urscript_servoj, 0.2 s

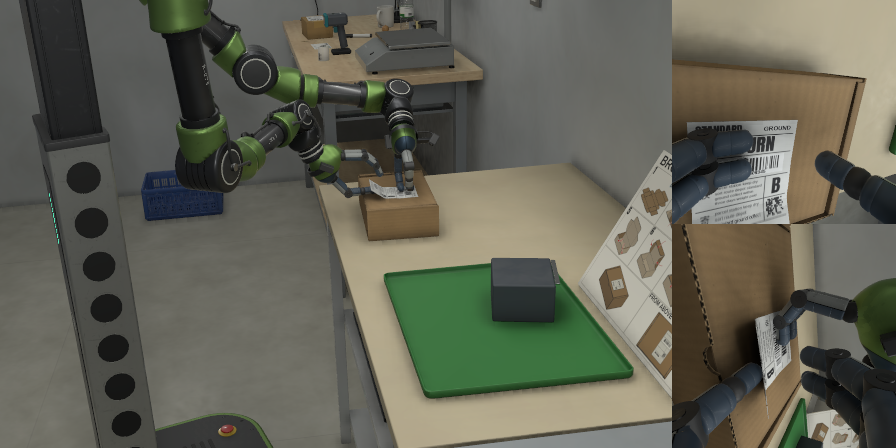R joints -42 0 96 -23 -83 62, 527 -22 932, 86 -30 -41, 38 -14 91, 30, tips 0 -26 147, 12 21 147, -12 21 147. L joints -15 36 44 62 -89 78, 592 -72 906, -11 -36 -92, -31 -87 38, 43, tips 0 30 129, 12 -30 131, -12 -30 131. Torso joints 724. Base. Camera -259 -1731 1589, 35 86 -38, 92 -39 -5
servoj([-0.7368, -0.0025, 1.6740, -0.3965, -1.4524, 1.0783]) # right
rq_move(194) # right
set_thumb([0.000, -0.026, 0.147]) # right
set_index([0.012, 0.021, 0.147]) # right
set_middle([-0.012, 0.021, 0.147]) # right
servoj([-0.2623, 0.6263, 0.7628, 1.0843, -1.5477, 1.3625]) # left
rq_move(168) # left
set_thumb([0.000, 0.030, 0.129]) # left
set_index([0.012, -0.030, 0.131]) # left
set_middle([-0.012, -0.030, 0.131]) # left
set_torso([0.724])
set_base([0.000, 0.000, 0.0000])

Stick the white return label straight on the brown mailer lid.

servoj([-0.7479, -0.0079, 1.6792, -0.3989, -1.4568, 1.0883]) # right
rq_move(198) # right
set_thumb([0.000, -0.024, 0.146]) # right
servoj([-0.2560, 0.6416, 0.6890, 1.1091, -1.5388, 1.3149]) # left
rq_move(151) # left
set_thumb([0.000, 0.031, 0.129]) # left
set_index([0.012, -0.036, 0.134]) # left
set_middle([-0.012, -0.040, 0.135]) # left
set_torso([0.723])
set_base([0.000, 0.000, 0.0003])
